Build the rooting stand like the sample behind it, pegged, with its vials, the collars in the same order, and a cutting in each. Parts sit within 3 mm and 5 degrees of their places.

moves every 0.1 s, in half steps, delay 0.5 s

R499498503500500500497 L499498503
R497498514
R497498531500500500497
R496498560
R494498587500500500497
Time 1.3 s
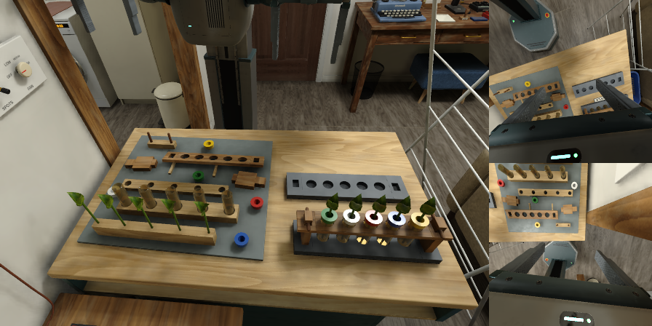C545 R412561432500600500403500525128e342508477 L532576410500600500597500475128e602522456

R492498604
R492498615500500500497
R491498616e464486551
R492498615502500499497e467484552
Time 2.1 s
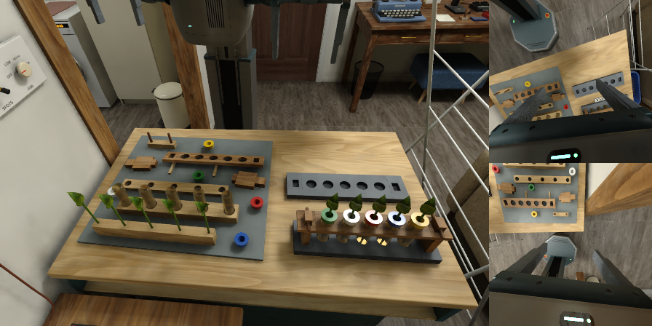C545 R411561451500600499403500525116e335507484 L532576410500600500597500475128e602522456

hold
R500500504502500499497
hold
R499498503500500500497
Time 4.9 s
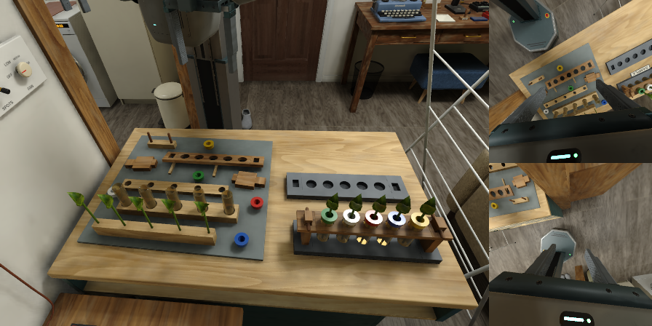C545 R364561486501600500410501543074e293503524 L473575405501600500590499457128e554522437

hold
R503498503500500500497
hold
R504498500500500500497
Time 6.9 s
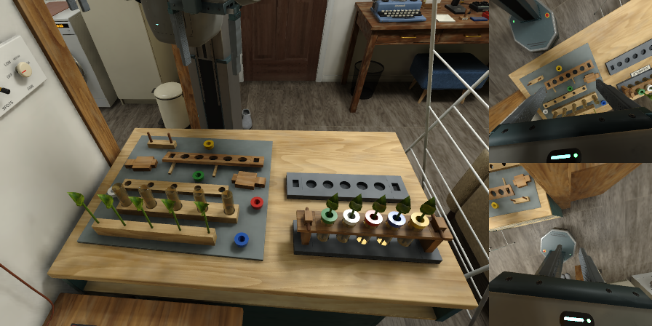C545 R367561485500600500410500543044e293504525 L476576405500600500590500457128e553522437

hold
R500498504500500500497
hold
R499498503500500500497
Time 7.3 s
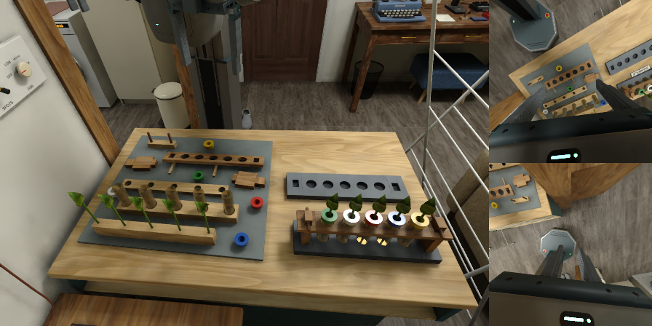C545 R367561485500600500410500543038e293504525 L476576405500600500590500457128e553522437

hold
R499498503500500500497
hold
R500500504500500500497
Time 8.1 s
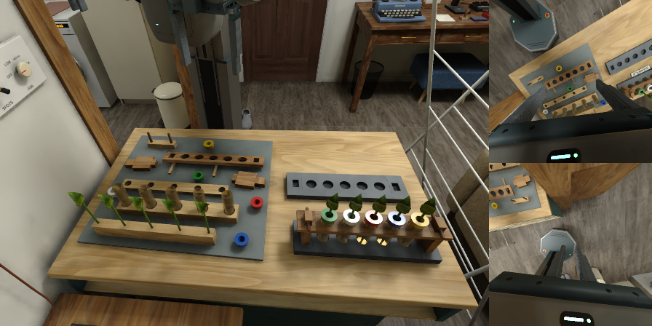C545 R367560485500600500410500543026e293504525 L476576405500600500590500457128e553522437

hold
R500498504500500500497
hold
R500498504499500498497
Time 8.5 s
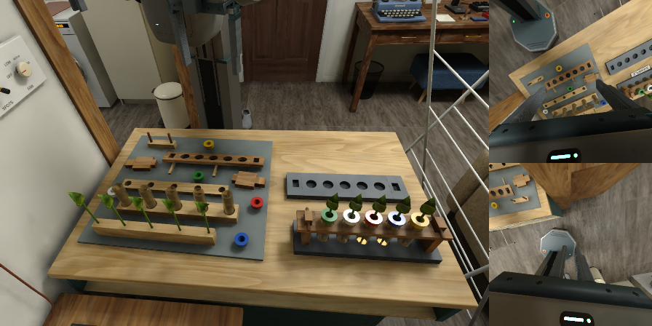C545 R367561485500600500410500543020e293504525 L476576405500600500590500457128e553522437

hold
R499500503498500501497
hold
R499500503500500500497 L497502503500502500460
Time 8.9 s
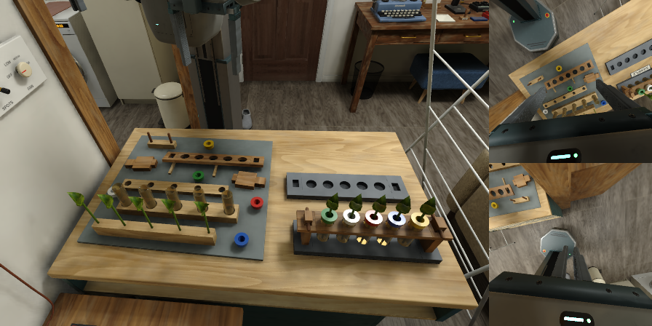C545 R367561485500600501410500543014e293504525 L476576405500600500590500457128e553522437

L486514502500508500460
R499498503500500500506 L468530500500516500460
R499498503 L445550498500528500478
L429566496500536500500
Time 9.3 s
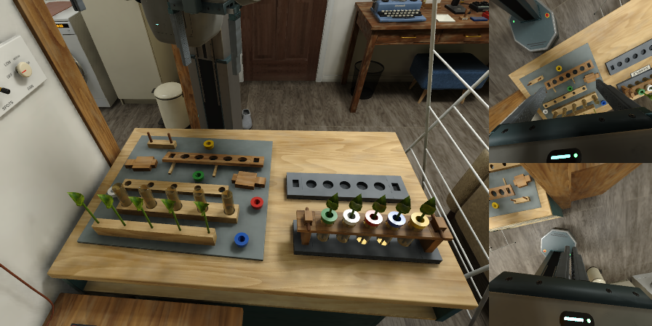C545 R367561485500600500410500543006e292504525 L476576405500600500590500457128e553522437

L419578496498542501500
L414582496498544501500e430504450
L414582496498546501500
L414582496500546500500
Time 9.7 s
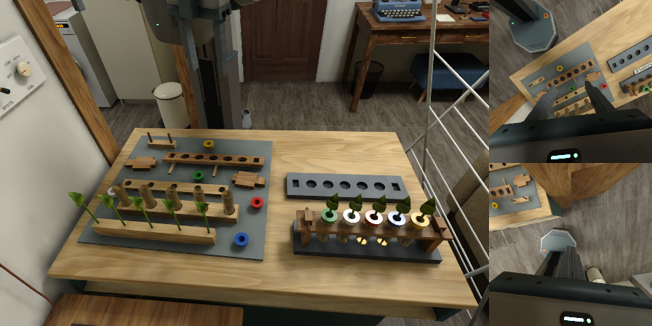C545 R367561485500600500410500543002e293504525 L472580404500600501587500450066e550523434

L416582495501546502500
L416582495499544503500
L416582495499544503500e415526454
L414582496498544501500
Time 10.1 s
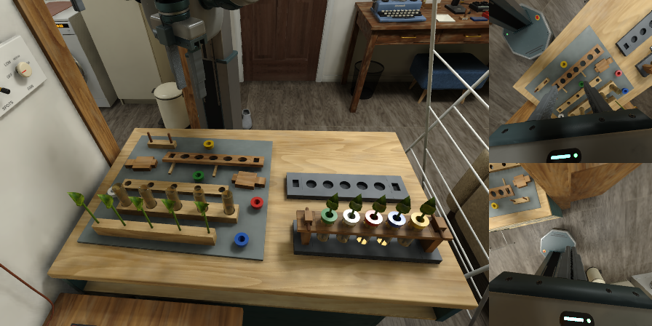C545 R367561485500600500410500543002e293504525 L460592403501600500574500433066e543523428

L414582496498546501500
L415582498498546501500
L416582495499546503500
L416582495499544503500e408544470
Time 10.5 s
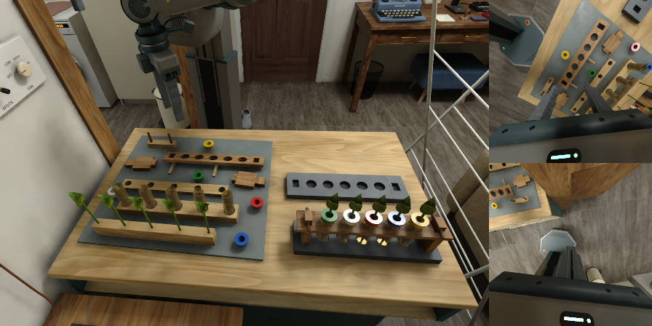C545 R367561485500600500410500543002e293504525 L444608401500600501551500414066e526527418

L418580494501544502500
L422576495498542501500
L436562498498534501500
L452546500498524501500
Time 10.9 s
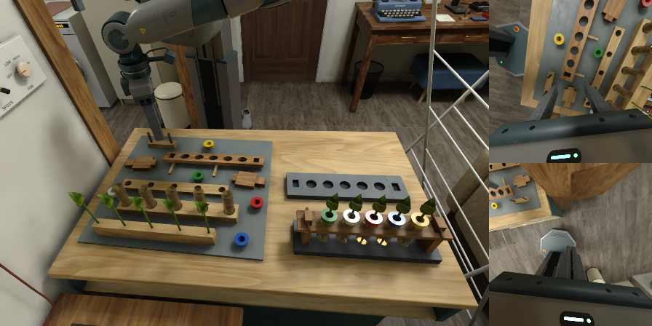C545 R367561485500600500410500543002e293503525 L431621400501600500529500404066e514531412

L474524500498514501500
hold
hold
hold
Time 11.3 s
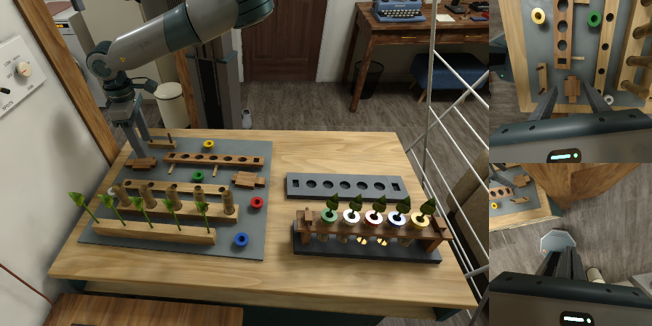C545 R367561485500600500410500543002e293503525 L417635399501600500504500400066e499539408

hold
hold
hold
hold
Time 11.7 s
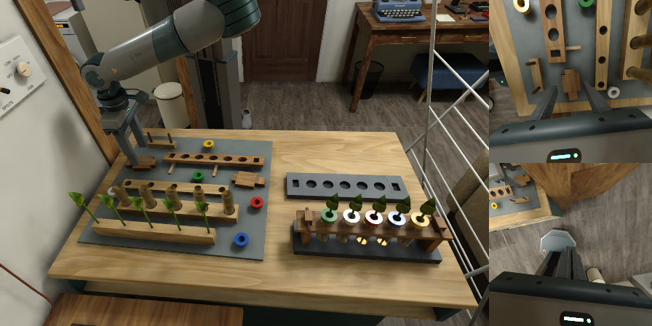C545 R367561485500600500410500543002e293503525 L412639399501600500495500400066e492543406

L501496504
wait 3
L503512501
L504526499
L506542498500498500500
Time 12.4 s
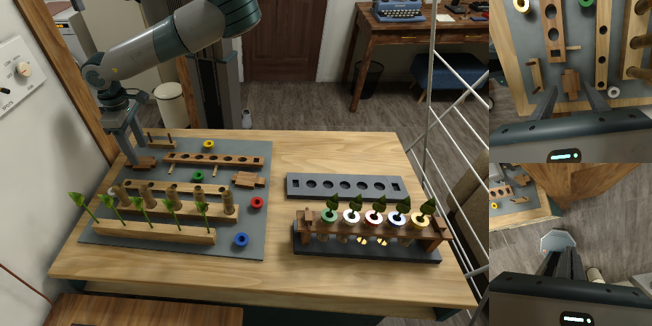C545 R367561485500600500410500543002e293503525 L412639399501600500495500400066e492543406

L504546499e492526497
L503546501e486522497
L501536502e490522497
L501522502e493514499
hold
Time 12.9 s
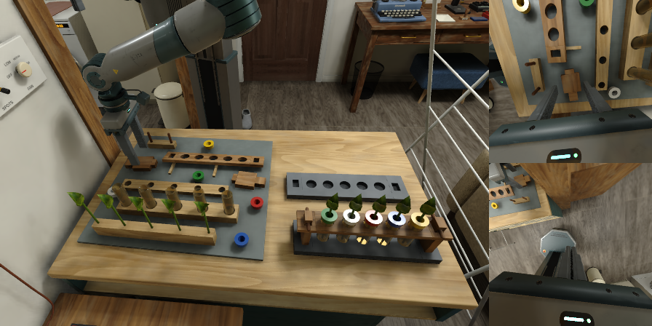C545 R367561485500600500410500543002e293503525 L413641399501600500495500400066e492544406

hold
hold
hold
L501498502500500500460
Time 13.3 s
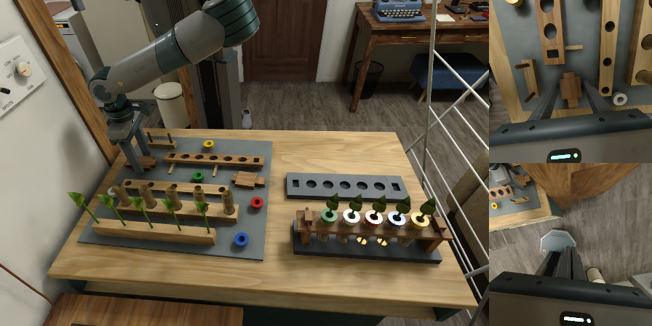C545 R367561485500600500410500543002e293503525 L413648398501600500496500400066e491548406

L501498502500500500460
L501498502500500500460
L501498502500500500490
L501498502500500500490
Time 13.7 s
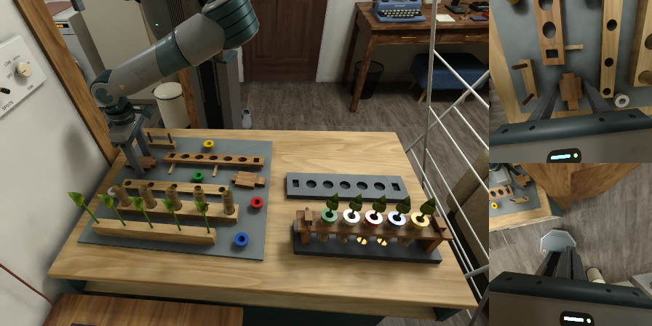C545 R367561485500600500410500543002e293503525 L413650398500600500496500400066e491548406

L501498502500500500490
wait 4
L501478502
L503456501
L507430501
L516422502
L546430503
L582450501e579470514
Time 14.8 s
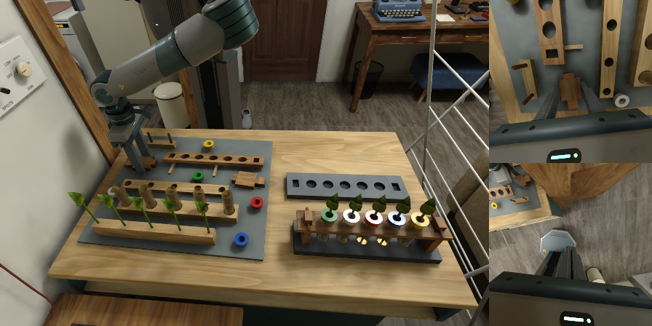C545 R367561485500600500410500543002e293503525 L413650398500600500496500400051e491548406

L614476499
L629492500
L636504499
L636506499e620510536
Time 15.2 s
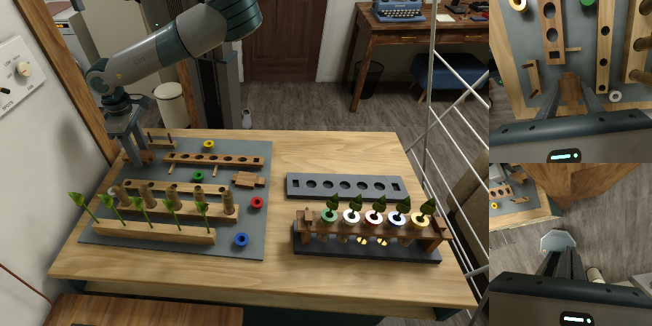C545 R367561485500600500410500543002e293503525 L414641398500600500496500400051e493544406

L638508501e619510543
L638508501
L636506501
L636506499
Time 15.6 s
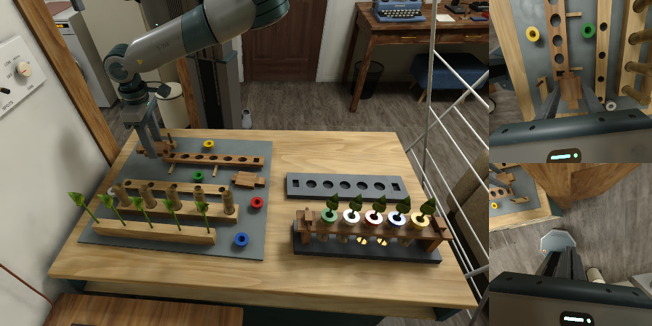C545 R367561485500600500410500543002e293504525 L430635398500600500496500400051e510540409

L636506499
L636506499
L636506501e598526577
L634506502e590526580
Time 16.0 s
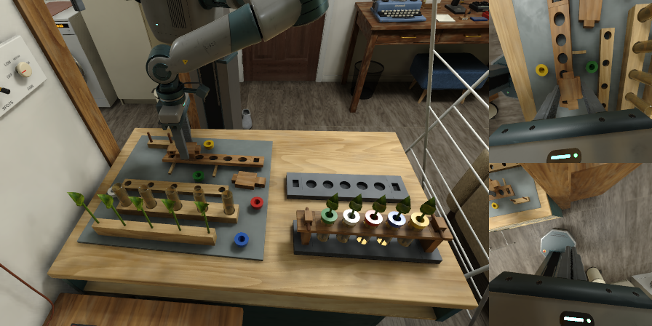C545 R367561485500600500410500543002e293503525 L453636398500600500496500400051e532542417

L634506502e588528585
L634508500
L636506499
L637508499
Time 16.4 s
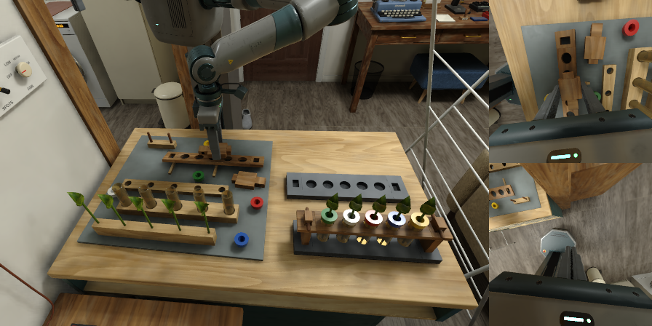C545 R367561485500600500410500543002e293504525 L476638397500600500496500400051e552547429

L636506499
L636506499
L634506502
L636506499e534538575
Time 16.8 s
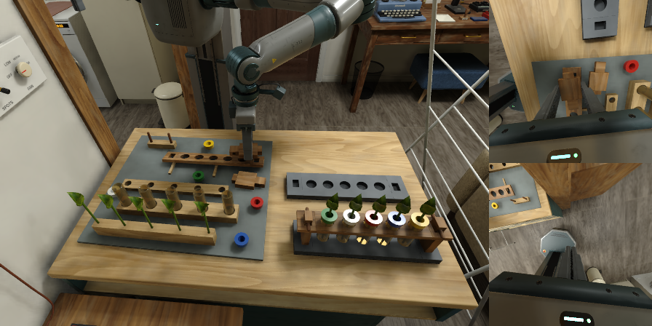C545 R367560485500600500410500543002e293503525 L499639397500600500496500400051e568552444

L636506501e531534567
L634506500e523534558
L634506500
L634506500
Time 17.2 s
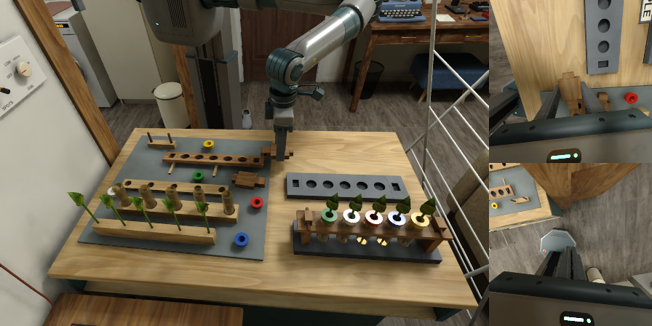C545 R367561485500600500410500543002e293504525 L525641397500600500496500400051e580559463

L636506499
L636506501
L634508500e506512519
L626512501
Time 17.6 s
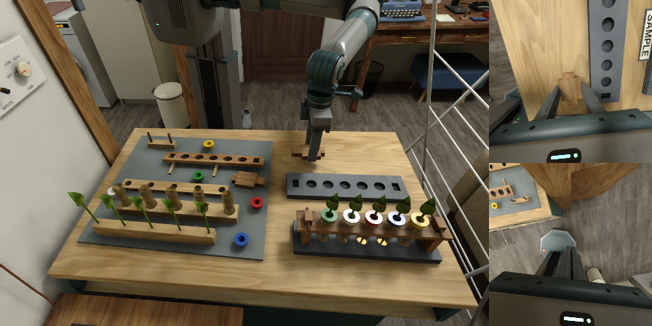C545 R367560485500600500410500543002e293504525 L548643397500600500496500400051e585565474

L592524499
L558534500
L526532500
L509522501
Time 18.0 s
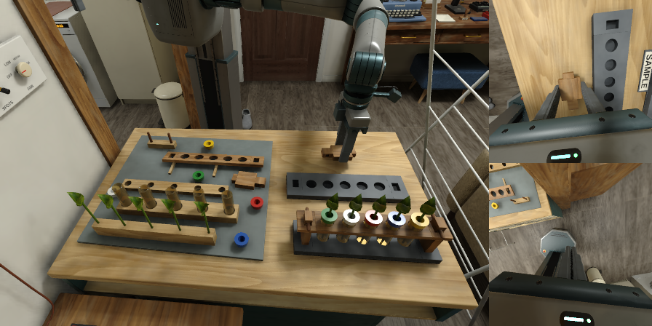C545 R367561485500600500410500543002e292504525 L571644397500600500496500400051e587567480

L501512502
L499508503
hold
hold
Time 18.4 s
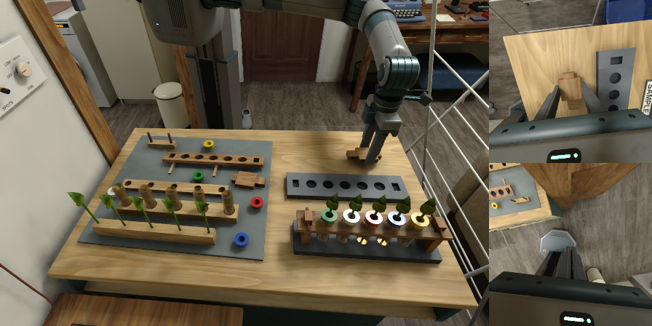C545 R367560485500600500410500543002e292504525 L586648396500600500496500400051e587568481

hold
hold
hold
L497496503
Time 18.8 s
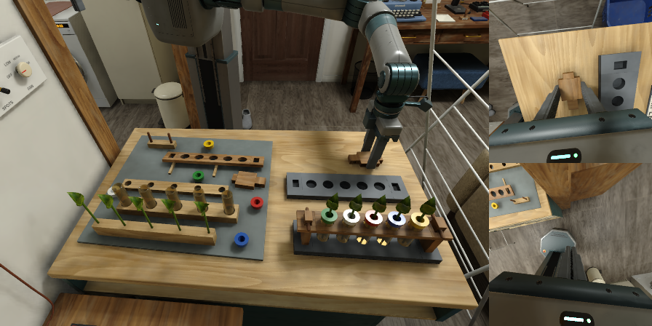C545 R367561485500600500410500543002e292504525 L587652396501600500496500400051e587568480

L495496504
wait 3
L499498503500500500510
hold
hold
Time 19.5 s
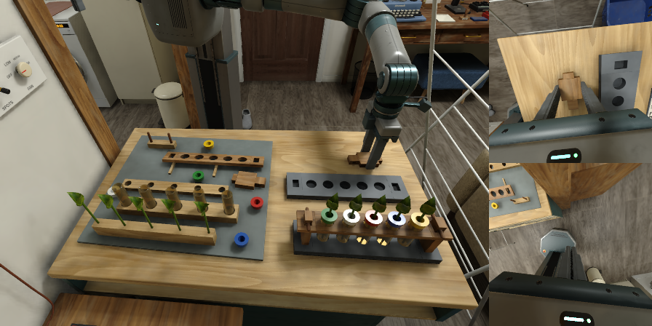C545 R367561485500600500410500543002e293504525 L587652396500600500496500400051e587568480

hold
L499492503
L499474503
L499452503
L494428502499502503500
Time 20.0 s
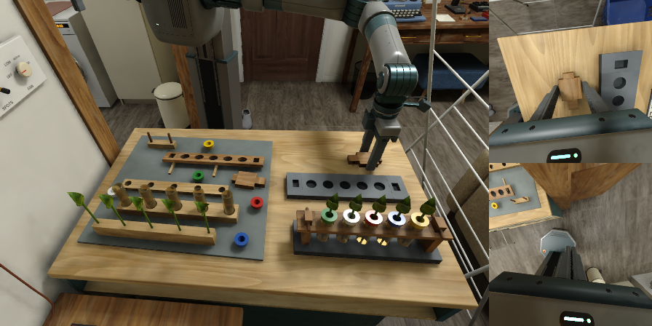C545 R367561485500600500410500543002e293504525 L587652396500600500496500400061e587568480

L484418498500502504500e499504498
L448434489502504514500
L410458476504506526479
L379482467505508535500
L366496461507508538500
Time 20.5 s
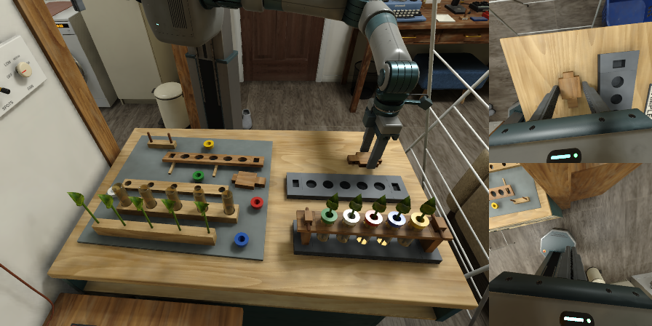C545 R367561485500600500410500543002e293504525 L587649396500600500496500400061e587567481

L361500461506508541500
L361502461506508543500
L360500463505508543500
L360500463505508543500
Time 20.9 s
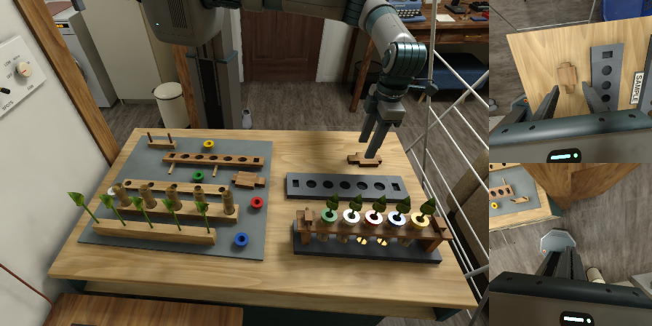C545 R367560485500600500410500543002e292504525 L580638394493600500494500400043e587567479

L362500463504508542500
L361500461504508542500
Re501500497 L363500460504508542500e444494415
L368500462506508541500e439506419
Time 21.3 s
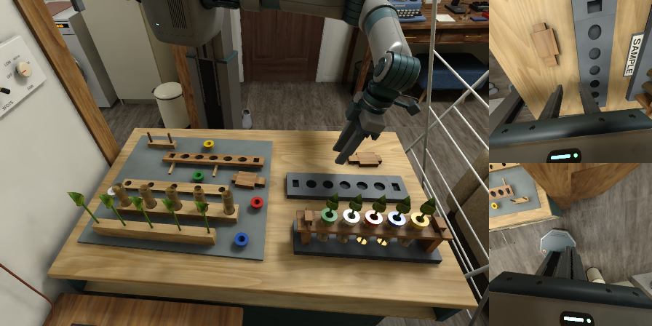C545 R367561485500600500410500543002e293504525 L557638387471596505489502401040e583562468

L391500470503506535500e446516431
L418500479502504527500
L452498489
hold
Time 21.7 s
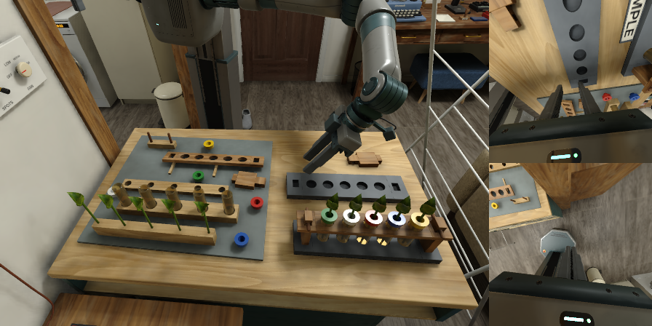C545 R367561485500600500410500543002e293504525 L534639380449586510483502401040e576558455

hold
hold
L499496503
hold
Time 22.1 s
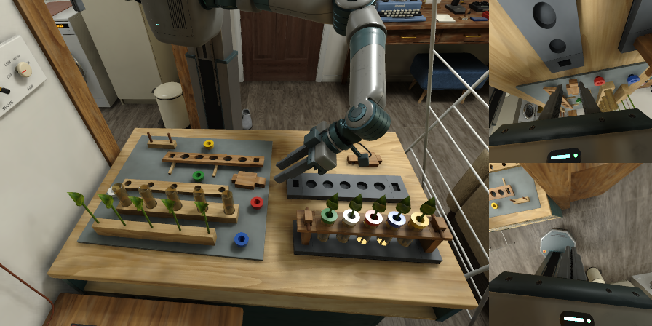C545 R367561485500600500410500543002e293504525 L515639374433573515479500402040e568559444

L493502503500502500500
L481512507
L470524510
L460534512e489520489
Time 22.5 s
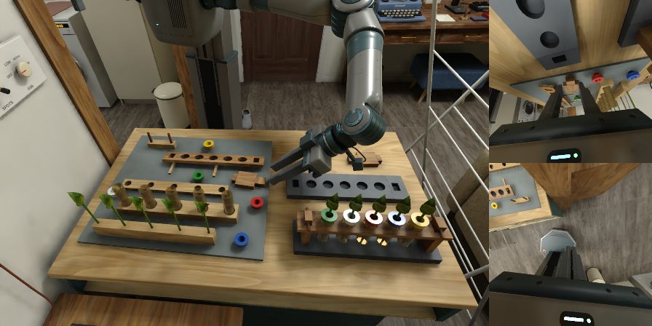C545 R367560485500600500410500543002e293504525 L512639374431571515479500402040e567559442

L460536512e489518489
L463532510
L473522509
L483512507
hold
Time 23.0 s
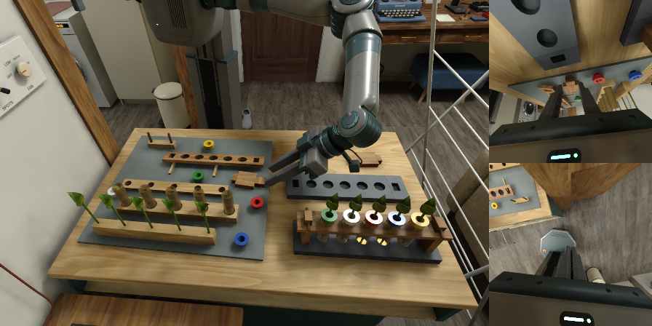C545 R367561485500600500410500543002e293504525 L509641374431571515478500402040e566560442

hold
hold
L501496504500500500460
hold
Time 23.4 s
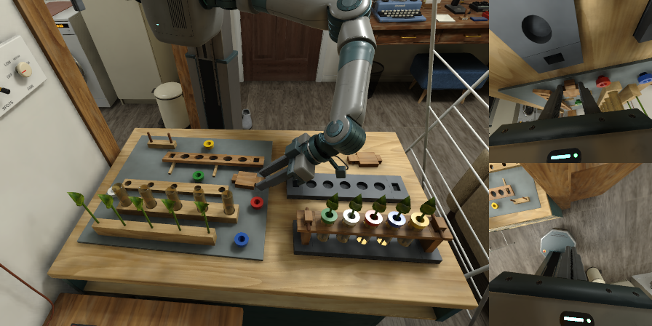C545 R367560485500600500410500543002e293504525 L503647375431571516478500403040e565562440

hold
L499496503
L499484503
L499462503499500498500
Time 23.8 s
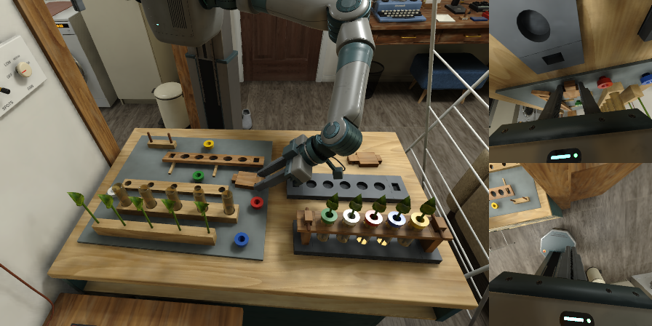C545 R367561485500600500410500543002e293504525 L503648376431571516478500403040e565562440

L507436501497500493500
L520416501496500480500
L544420497494498468500
L571440495494498459500
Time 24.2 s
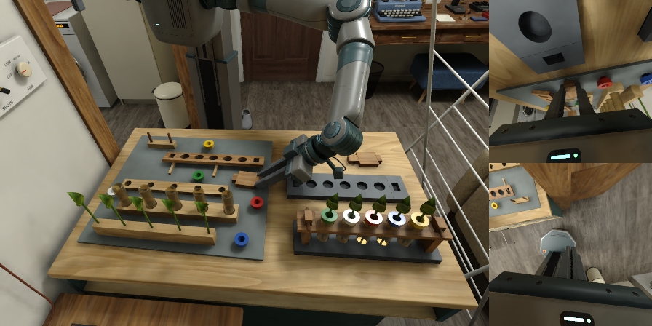C545 R367561485500600500410500543002e293504525 L503648376431571516478500403025e565562440

L594466492492498454500
L604478491494496453500
L608482491491496452500
L608480491491496452500
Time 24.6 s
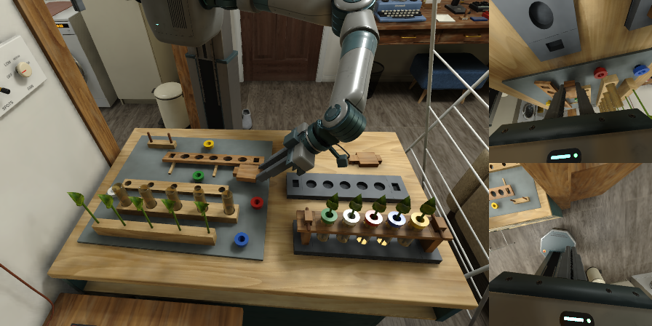C545 R367561485500600500410500543002e293504525 L505638375436575514478500402025e568560443

L609480493491498452500
L609478493493498451500
L611478492493496451500
L611478492493496451500
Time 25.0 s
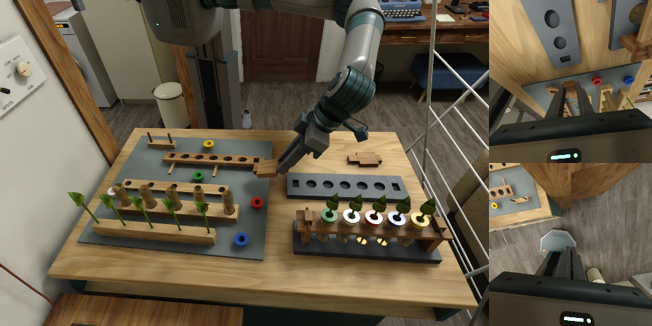C545 R367561485500600500410500543002e293504525 L520632374457590510480502402025e571556448

Re501500497 L611476492491496452500e501490502
L609476493491498452500
L608472491491498452500
L609472493493498451500
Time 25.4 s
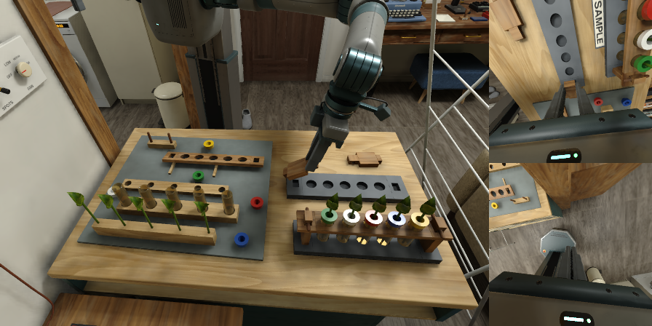C545 R367561485500600500410500543002e293504525 L539629372484599505482502402025e573555450

L609472493493496451500
L609472493491496450500
L607472494491496450500
L605472492491498452500
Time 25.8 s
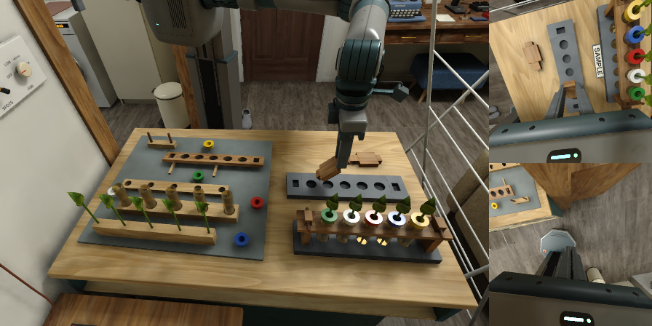C545 R367561485500600500410500543002e293503525 L558625370511599501485502401025e574554452

L595484494492498454500
L580508496493498455500
L559532498493498462500
L536546498494498470500
